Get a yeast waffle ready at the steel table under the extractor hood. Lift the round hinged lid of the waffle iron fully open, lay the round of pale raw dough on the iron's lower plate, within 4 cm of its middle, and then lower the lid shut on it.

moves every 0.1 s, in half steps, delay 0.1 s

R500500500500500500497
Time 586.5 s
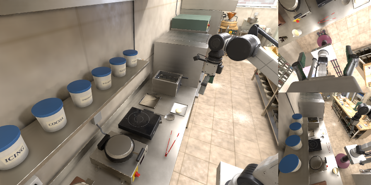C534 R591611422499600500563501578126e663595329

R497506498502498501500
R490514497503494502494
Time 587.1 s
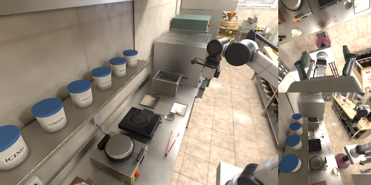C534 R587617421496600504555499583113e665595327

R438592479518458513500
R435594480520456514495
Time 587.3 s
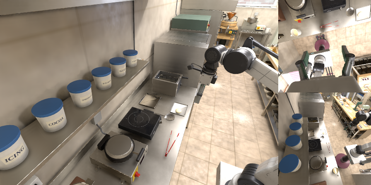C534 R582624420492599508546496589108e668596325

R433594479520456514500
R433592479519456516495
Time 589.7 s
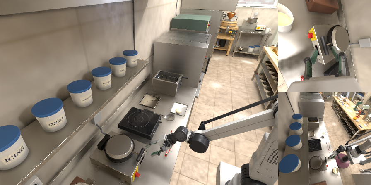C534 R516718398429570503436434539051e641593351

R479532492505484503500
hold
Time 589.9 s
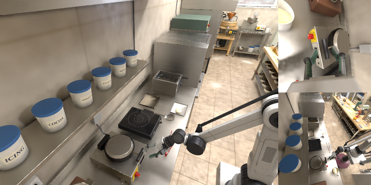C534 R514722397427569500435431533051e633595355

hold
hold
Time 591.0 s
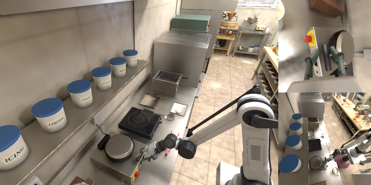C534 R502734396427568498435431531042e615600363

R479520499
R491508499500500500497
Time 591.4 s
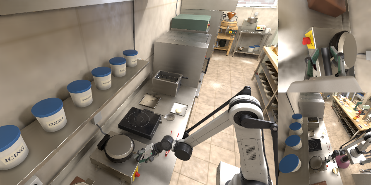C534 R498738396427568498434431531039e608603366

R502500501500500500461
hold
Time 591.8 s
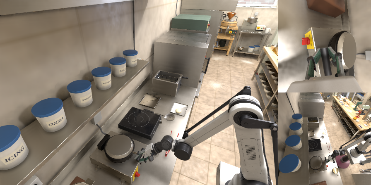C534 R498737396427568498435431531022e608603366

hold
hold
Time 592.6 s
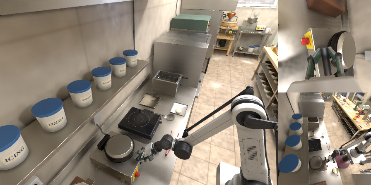C534 R497734397427569499434431531022e610602364

R481380512507500520500
R472366516509500524500
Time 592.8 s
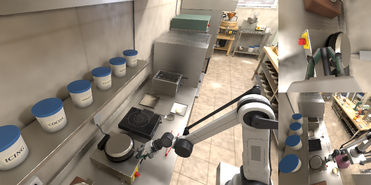C534 R496727397425566500436429529021e615600362

R463362520509500524500
R453364523510500527500
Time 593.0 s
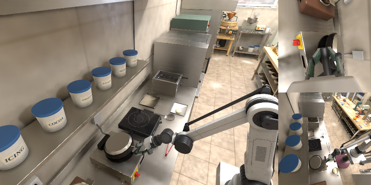C534 R493717399423563501439425527020e621598359

R447368526510500527500
R439374531509500528500
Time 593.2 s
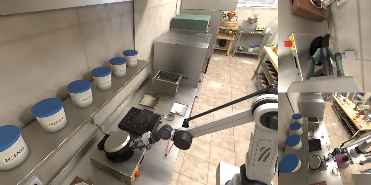C534 R488707401419559503443422525019e626596357

R434378533510500527500
R425384536510498527504
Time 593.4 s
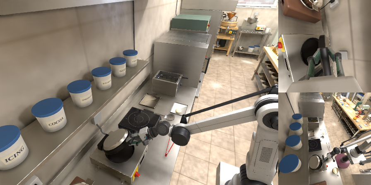C534 R483697404416554504448418524019e628596356

R418390540510498529500
R409398543509500528500
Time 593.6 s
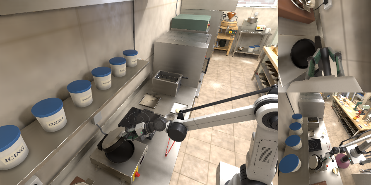C534 R476689407413549505453414521020e627596356

R402408546510500527500
R396418549509502524500
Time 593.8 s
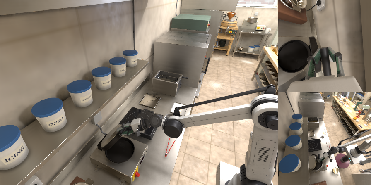C534 R468682410410543506459411518020e625597357

R392428552508500526490
R387436553508500526500
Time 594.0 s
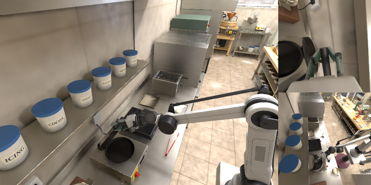C534 R459676415408538508463408516020e620598360

R384448554508500526500
R381458555510502527500
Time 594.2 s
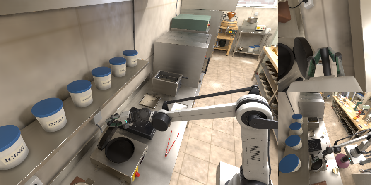C534 R449672419406533508468406513019e614601363

R385468552509502524500
R390478548508502521500
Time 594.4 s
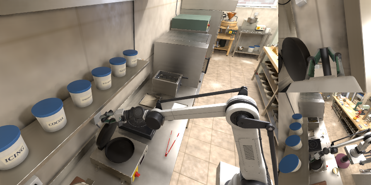C534 R439669424404526509475404511019e606604366

R399486544506502517500
R413492536506502517500
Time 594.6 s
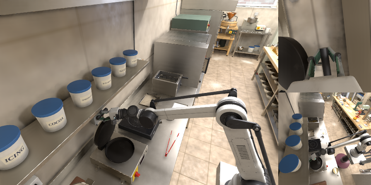C534 R430669428403521509479402508018e599609370

R426496530503500514500
R439498524503500514500
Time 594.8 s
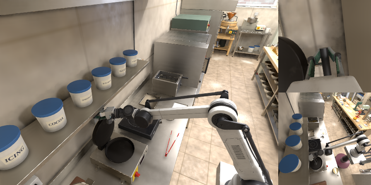C534 R423669432402517510483402506017e592613373

R448498520501500510490
R459498515500502507500
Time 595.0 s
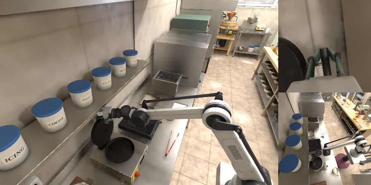C534 R418669434401513510487401505016e588617375

R468498511
R475498506
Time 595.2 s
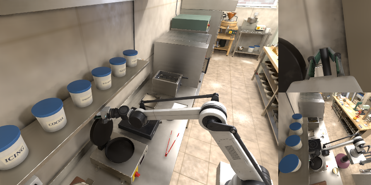C534 R416670435401513510488401505015e585620377

R479496504
R486494501
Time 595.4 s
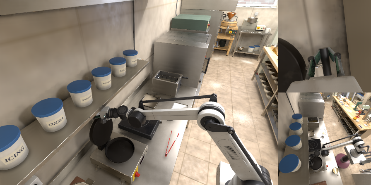C534 R414670436401512510488401505015e583621377

hold
hold
R490502501499500502521
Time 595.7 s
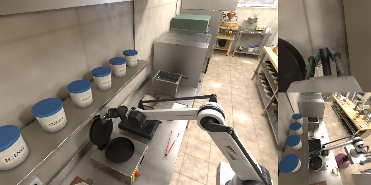C534 R414670436401512510488401505015e583622378

R493502500
R496502500
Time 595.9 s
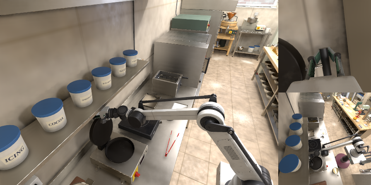C534 R413670436401512510489401505019e583622378

R508502498
R521498496
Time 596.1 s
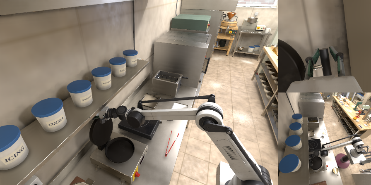C534 R413670436401512510489401505036e582622378

R535498496
R561494492
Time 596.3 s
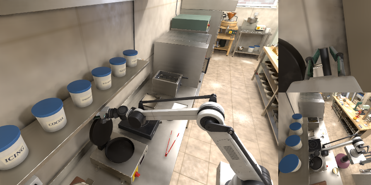C534 R414670436401511510489401505036e583622378

R590490491497502501503
R617486491490510501500
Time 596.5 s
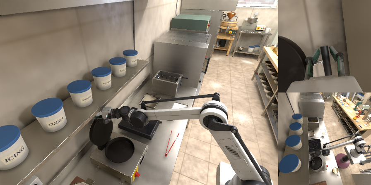C534 R419670435401511510489401505036e586619377

R631488495482518503504
R639494502475522506500
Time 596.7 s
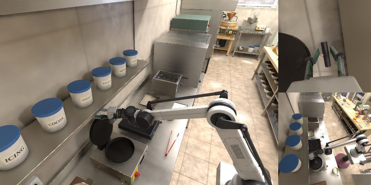C534 R429669435401511513490401508041e592614375

R640500512474526508503
R637510528473526507500
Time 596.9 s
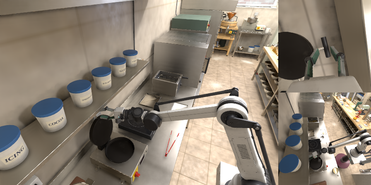C534 R441668435402510518493402516044e600609371

R634518541473526507504
R629528557473526507500
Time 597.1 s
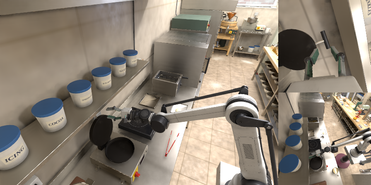C534 R453669437404510525496403524047e607605369

R623536567473526507500
R615542576473526507500
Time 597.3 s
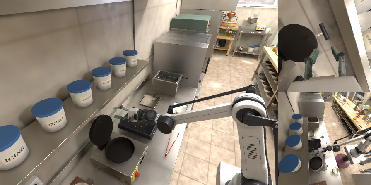C534 R463671442405510531501405532049e612602367

R611546583473526507506
R607550585473528507500
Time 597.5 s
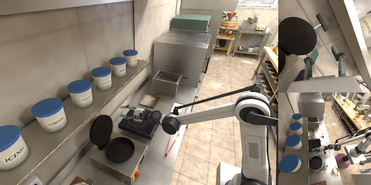C534 R473675448408510537505408539051e616601367

R609550586473528507503
R607550585473528507500
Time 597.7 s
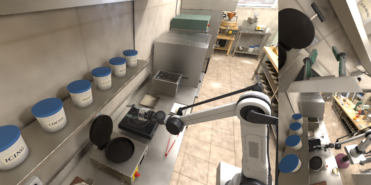C534 R482679455410512543511412546057e617601369

R607550585473526507503
R607550585473526507500
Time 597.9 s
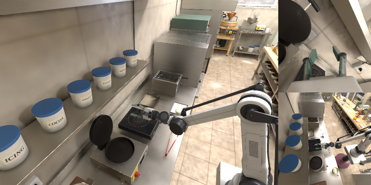C534 R491683462414513549516416551060e619600370

R607550585471526506503
R609548586471526506500
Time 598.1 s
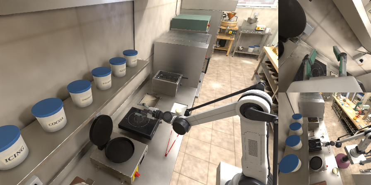C534 R500687469417515554522421557063e620601372

R609550586471528506503
R610550585473528507500
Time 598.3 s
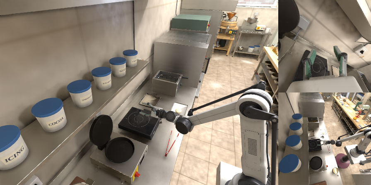C534 R509691476421518558528426561066e621601374

R608550584473528507503
R608550584473526507500
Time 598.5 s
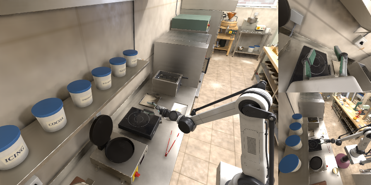C534 R518696483425521563534432565069e622601376

R607550585473526507503
R610550585473526507500
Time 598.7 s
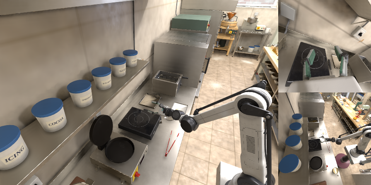C534 R527700490429525566541438567072e623602379

R608550584472528504503
R609550582472528504500
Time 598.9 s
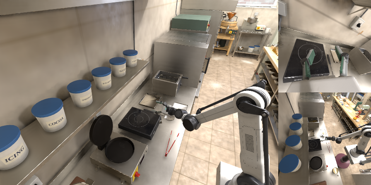C534 R536704497433528569547444568075e625602382

R608550584471528506503
R608550584473526507500
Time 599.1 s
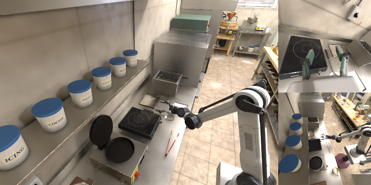C534 R545708503438533571553451569078e626603385

R608550584473526507503
R608550584473526507500
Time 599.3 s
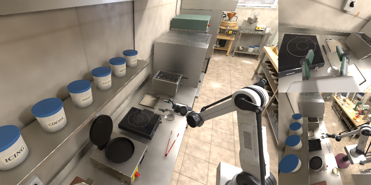C534 R554712510443538573559458568081e627604389

R609552582473526507503
R608554581473526507500
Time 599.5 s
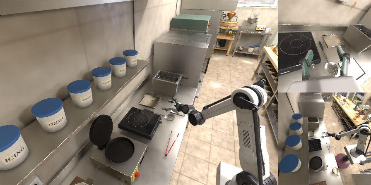C534 R563717517447542574565464567084e629606393

R606556580473526507503
R604562579471528506500
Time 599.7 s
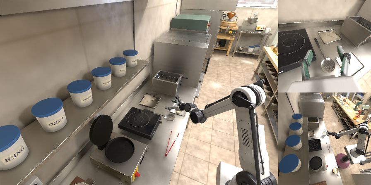C534 R572721524452547574571471565087e631608397

R601566577471528506500
R600574574472528504500
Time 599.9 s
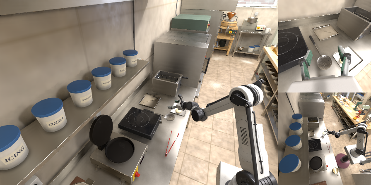C534 R581726531456552573576478561089e632610402

R597578572473526507500
R593586570473526507500
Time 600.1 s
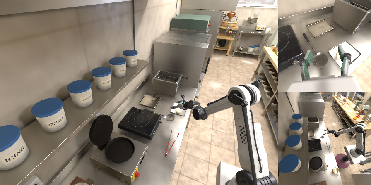C534 R589733537461557572581484557089e634613407

R589590565473526507503
R581590560474524505500
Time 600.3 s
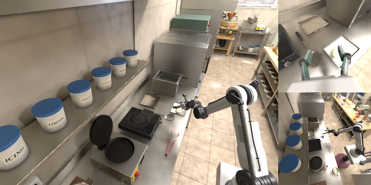C534 R597740543464562570585490552089e636617413

R571586552476522504500
R554568539482518503500
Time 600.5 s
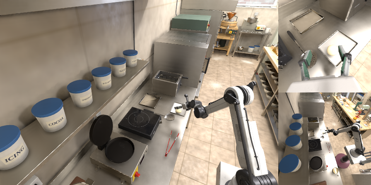C534 R604747548468566568589496546092e637622419

R537548527487514502500
R520526514
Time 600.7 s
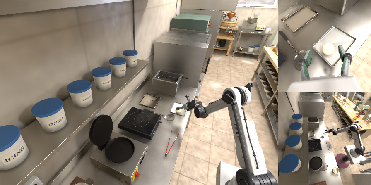C534 R608753551471569566591499542092e639626424

hold
hold
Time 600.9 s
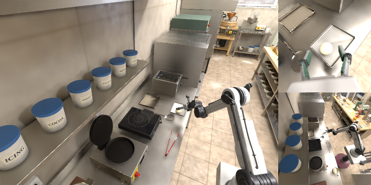C534 R610755552472570565592500540092e639628426

hold
hold
R499508506
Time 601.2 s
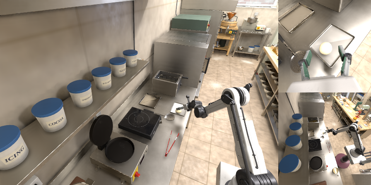C534 R610756552472571565592500539092e639629426

R496520514500500500495
R495538525
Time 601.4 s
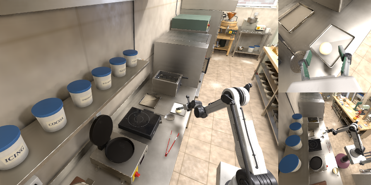C534 R610756553472571565592500539091e639629426

R491552534499500502491
R489558533
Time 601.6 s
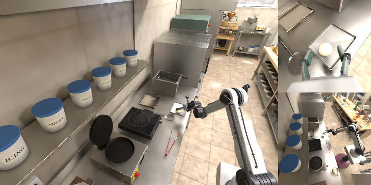C534 R609759555472571565592500539085e639631428

R488560532
R490552524
